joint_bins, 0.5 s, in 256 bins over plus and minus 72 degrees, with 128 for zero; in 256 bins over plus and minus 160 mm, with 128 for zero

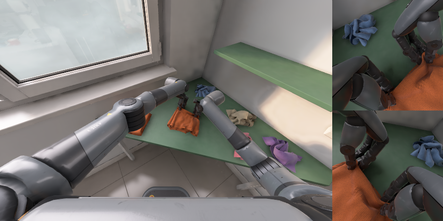R joints 20 32 -26 96 31 -75 44, 590 -201 805, -22 22 -95, 96 -12 -25, 0, tips 16 37 124, 24 53 125, 6 55 126, -13 47 121. L joints 75 -3 -72 26 89 -54 -7, 645 -111 808, -30 6 -95, -65 72 25, 1, tips 16 -35 124, 24 -52 125, 6 -52 125, -13 -48 121. Torso joints 658. Base. Head 0 50. Camera 126 0 1408, 64 0 -77, 0 -100 0

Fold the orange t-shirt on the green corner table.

123 131 130 145 120 123 133 0 128 128 128 128 128 128 128 128 128 128 128 128 124 162 120 189 112 135 161 0 128 128 128 128 128 128 128 128 128 128 128 128 129 128 128 128 128 128
